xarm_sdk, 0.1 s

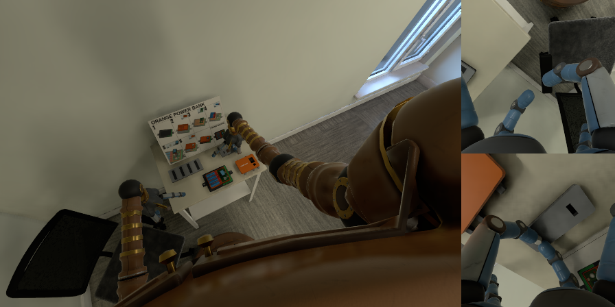R 682 -281 13, 0 0 -100, 100 9 0, 9, tips 0 -14 162, 142 0 161, 0 14 163, -140 0 162. L 447 232 108, 0 0 -100, -100 -9 0, 26, tips 0 23 163, 146 0 157, 0 -23 163, -146 0 158. Base. Camera 97 -25 1086, 45 -18 -87, -37 -93 0
right.set_servo_cartesian([681.9, -281.0, 13.0, 180.0, 0.1, 95.0])
right.set_gripper_position(38)
right.move_thumb(0.0, -14.4, 162.4)
right.move_index(141.8, 0.0, 161.3)
right.move_middle(-0.1, 14.0, 162.6)
right.move_ring(-140.4, 0.0, 162.2)
left.set_servo_cartesian([447.0, 232.0, 108.3, -179.9, 0.1, -84.7])
left.set_gripper_position(115)
left.move_thumb(0.0, 23.1, 163.1)
left.move_index(145.8, 0.0, 157.4)
left.move_middle(0.2, -22.9, 163.0)
left.move_ring(-145.7, 0.1, 157.7)
base.move(0.0, 0.0, 0.0)

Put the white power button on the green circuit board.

right.set_servo_cartesian([681.7, -281.1, 25.4, 180.0, 0.1, 95.0])
right.set_gripper_position(0)
right.move_thumb(0.0, -13.1, 161.2)
right.move_index(136.5, 0.0, 165.6)
right.move_middle(-0.1, 11.9, 160.7)
right.move_ring(-132.9, 0.0, 167.7)
left.set_servo_cartesian([446.8, 232.0, 108.5, -179.9, 0.1, -84.7])
left.set_gripper_position(113)
left.move_thumb(0.0, 23.4, 163.4)
left.move_index(146.7, 0.0, 157.0)
left.move_middle(0.0, -23.1, 163.5)
left.move_ring(-145.2, 0.1, 158.1)
base.move(-0.1, 0.1, 0.0)
